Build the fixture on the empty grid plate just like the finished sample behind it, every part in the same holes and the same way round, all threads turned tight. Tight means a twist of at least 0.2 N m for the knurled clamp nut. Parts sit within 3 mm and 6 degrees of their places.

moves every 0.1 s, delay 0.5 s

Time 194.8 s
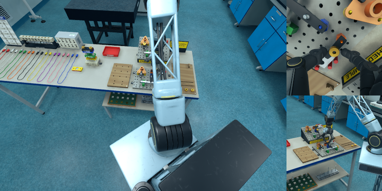C558 R522701445500600500450500587033t500471676i530624657m500527678r470625657e509538378

Rt500505500m500495500
Rt500505500m500495500
Rt500501500m500499500
Rt500507497i500497503m500488495r500497503
Rt500514494i500493506m500476490r500493506
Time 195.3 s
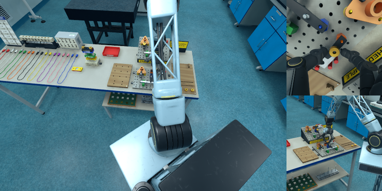C558 R522701445500600500450500587026t500475676i530624657m500523678r470625657e509538378

Rt500520491i500493506m500469485
Rt500519492i500492506r500492506
Rt500519492i500492506m500469486r500492506
Ri500492506r500492506
R499499500500505500500i500492505m500470486r500492505
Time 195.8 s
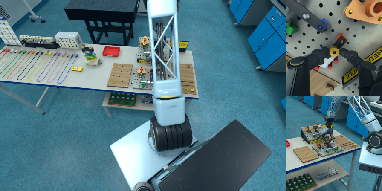C558 R522701445500600500450500587021t500477675i530622659m500521678r470622659e509538378

R499499500500514500500i500492505r500492505
R500499500500522500500i500492505r500492505
R500499500500525500500t500519492i500492505r500492505
R500499500500526500500i500492504r500493504
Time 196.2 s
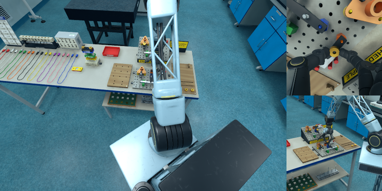C558 R522701445500600500450500587019t500478675i530614666m500520677r470614666e509538378

R500499500500526500500
R500499500500525500500
R500499500500525500500i500496501m500471487r500498501
R500499500500526500500
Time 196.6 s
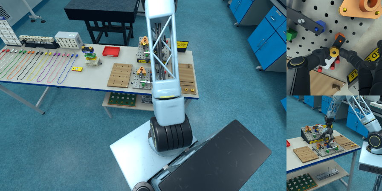C558 R522701445500600500474500597018t500478675i530603673m500519677r470603673e505539378

R500499500500526500500
R499499500500523500500
R500499500500516500500
R500499500500511500500
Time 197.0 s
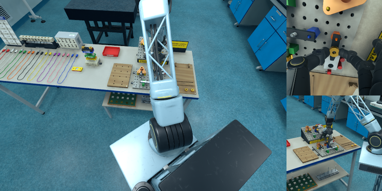C558 R522701445500600500509500600018t500478675i530597675m500520677r470599675e500540378

R500500500500499500500
hold
hold
hold
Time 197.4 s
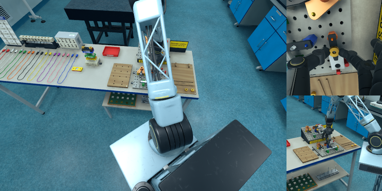C558 R522701445500600500538500592019t500478675i530594676m500520677r470598675e496541378

hold
Rt500516494m500476490r500499500
R500501500t500506498m500490497
Rt500499500m500500501r500501500
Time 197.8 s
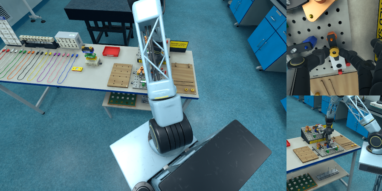C558 R522701445500600500536500593019t500478675i530594676m500520677r470598675e496541378

Rm500501500r500501500
R500500500t500499500
R500497500m500500499
R500491500t500498500i500504498m500503500r500503498
R503486498t500493500i500512495m500507500r500510494
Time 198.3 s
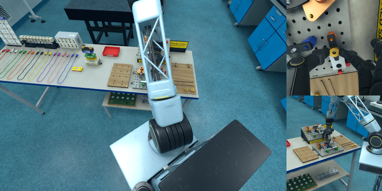C558 R522701446500600500537500593021t500477675i530594676m500521678r470597675e496541378

R514487491500498500500t500488500i500520489m500511500r500515491
R528491482500495500500t500491500r500516490
R542495473500489500500i500516489r500515489
R550498468500484500500i500512491r500511491
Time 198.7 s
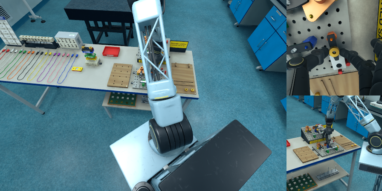C558 R522699445500600500537500593026t500475675i530596675m500523678r470599675e496540377

R556499465500479500500i500509493r500508493
R558500464499476500500i500505496
R557500464499475500500
R554500466499475500500i500501499
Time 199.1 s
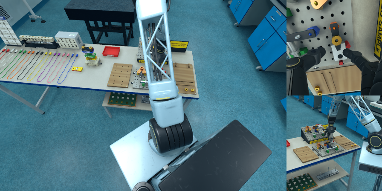C558 R532696439500600500530500595045t500465675i530615665m500533678r470616664e503535374

R552499466499476500500r500501499
R552499467500476500500
R552500467500477500500i500503497
R553501467500479499500e539497485
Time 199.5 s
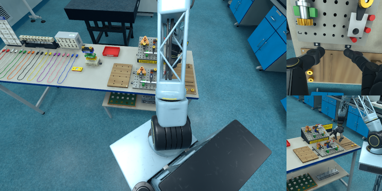C558 R554696425500600500499500600046t500465675i530624657m500534678r470624658e523529369

R551504468499482499500
R546511470499485500500
R538519475500490500500
R525524485500495500500
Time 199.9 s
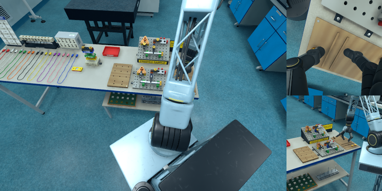C558 R578696410499600500462500592046t500465675i530622660m500534678r470624657e543526363

R511522493
R502513499
hold
R500500500
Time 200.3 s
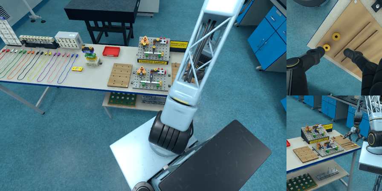C558 R595701399499600500445500584046t500465675i530622659m500534678r470625657e559528359

hold
Ri500503497m500499500
R501505501t500504500m500496500
R501511502500500499500
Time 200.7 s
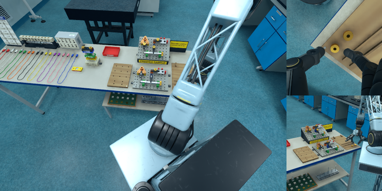C558 R597706398500600500444500583046t500465675i530622659m500534678r470625657e564532361

R501515503i500503497m500496500
R500514502t500504500m500496500
R500510500t500504500m500496500
R500507499m500496500
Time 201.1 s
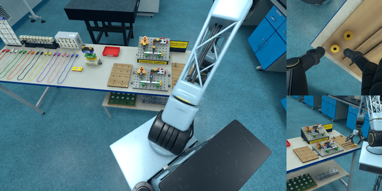C558 R597706398500600500445500583044t500465675i530622660m500533678r470625657e564532362

Rt500504500m500496500
R500501500t500504500m500496500
Rm500496500
Rt500504500m500496500
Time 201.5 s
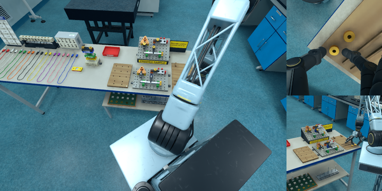C558 R597712399500600499445501583035t500470675i530621660m500528678r470625657e566536365

Rm500496500
Rt500504500m500496500
R500499500t500502500i500503497m500496499r500499501
R500497500t500505498i500499500m500490496r500494506
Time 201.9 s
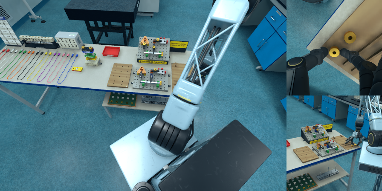C558 R598713399501600500445501583026t500474675i530621660m500523678r470625657e566537365

R500492500t500509497i500496504m500484494r500493506
R499484500i500493505r500492506
R496474501t500510497i500494504m500485495r500492506
R490465502i500492505r500492506
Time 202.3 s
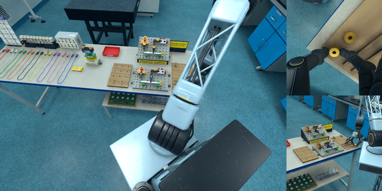C558 R598713399500600500445500583023t500476676i530621660m500522678r470624657e566537365

R477461507500498500500i500492505r500492505
R463462511500496500500i500492505r500492505
R451470515500490500500i500492505r500492505
R444480517500483500500i500493504r500492505
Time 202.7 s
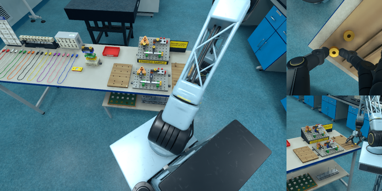C558 R597705399501600500445501583020t500477675i530612667m500520677r470614665e563533362

R439490518499477500500r500492505
R437496518499474501500
R437499519500472501500i500497501
R438500518500471501500e475500506
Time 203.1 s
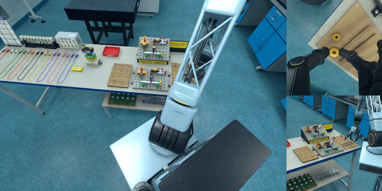C558 R584692403501600500439500579020t500477675i530604672m500520677r470606671e550522355

R438500518500471500500e474501507
R437500519500472500500i500497501r500500499e476503508
R438500518500474501500
R440500518500476501500
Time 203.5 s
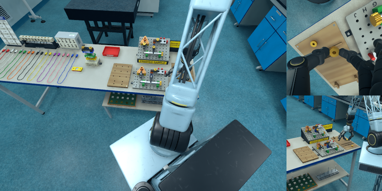C558 R559689410501600500416500554020t500477675i530599675m500520677r470599675e539520355

R445501516500480501500r500497501
R453502514500484500500
R466507509500491500500
R479511506
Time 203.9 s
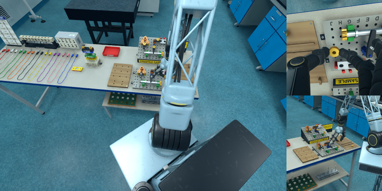C558 R531690418500600500401500513020t500477675i530595676m500520677r470598675e528521358

R490509503
R497504501500500501500
hold
hold
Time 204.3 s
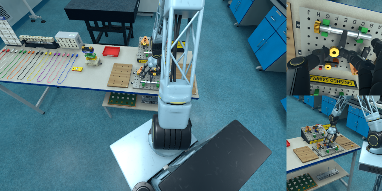C558 R514692423501600500400501494020t500477675i530595676m500520677r470595676e521523362

hold
R500499500501500500500
R500500500502500501500
R500501499502500501500
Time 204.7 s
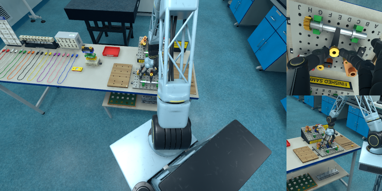C558 R512693424500600500400500494020t500477675i530595676m500520677r470595676e520525364

R501503499
R501503500
R500504500
R500504500
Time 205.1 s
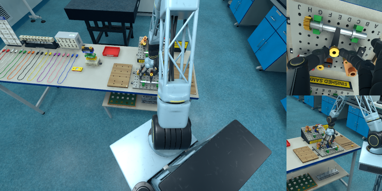C558 R512693424500600501400500494020t500477675i530595676m500520677r470595676e520525364

R500504500
R500503500
hold
hold
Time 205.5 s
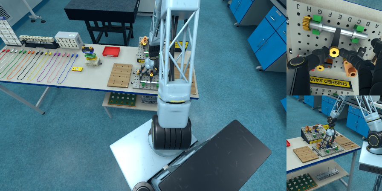C558 R512695424499600502400499494020t500477675i530595676m500520677r470595676e520525365

R500501500t500506498m500491497
Rt500501500m500498500
R500501500t500499500m500501500
R501501500
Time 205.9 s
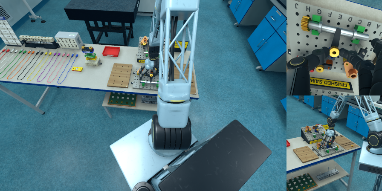C558 R512696424499600502400499494020t500477675i530595676m500520677r470595676e520526366

R508502501499500500500t500499500m500501500
R514502503498500499500t500499500
R513500512t500496500m500502499
R504499519m500496498
R486499516m500492497
R470500504m500492498
R473500488t500499500i500512494m500498500r500512494
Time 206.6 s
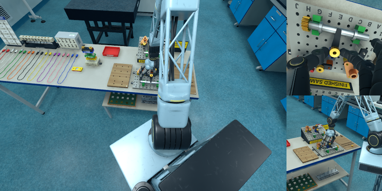C558 R514696424499600501400499494028t500476676i530595676m500527679r470595676e522527366

R489501477t500499500i500520489m500501501r500520489
R502501467i500519489r500520489
R503500461i500513491r500513491
R515498475t500509498
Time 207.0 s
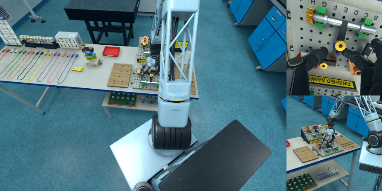C558 R510696429500600500400500494030t500472676i530595676m500525677r470595676e519528368

R530499495i500504497r500503497
R528502516t500502500i500505496r500505496
R511503528t500499500i500506496m500501500r500506496
R498501532i500505496r500505496
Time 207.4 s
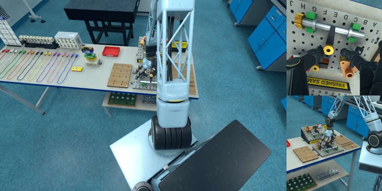C558 R508697420500600500400500493038t500465677i530613666m500526678r470614666e516525364

R497498533e494509510
R485499519m500492498r500501499
R469499503m500493499
R472500487m500498500r500501499
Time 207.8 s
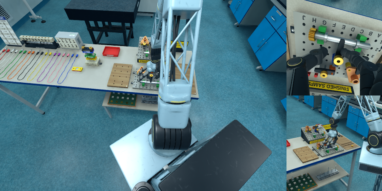C558 R516696421500600499400500493035t500472675i530621660m500531679r470621660e523526366

R490502478i500501499
R502501467t500502500m500501500r500501499
R503500462t500506499
R515499475t500508499
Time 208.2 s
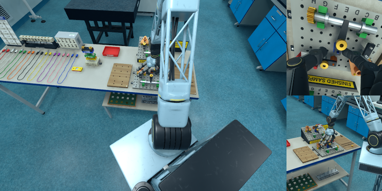C558 R510696429500600500400500493033t500471676i530624658m500527678r470623658e518528368

R531499495t500506499
R528501516t500502500
R510502528
R497501532t500499500
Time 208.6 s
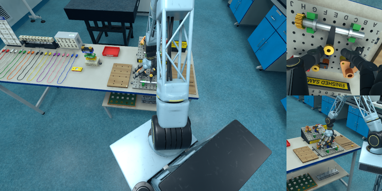C558 R508696419500600500400500493037t500467676i530624657m500527678r470624657e517525364

R496499533
R485499519m500491499
R469499503m500493499
R471500488m500498500
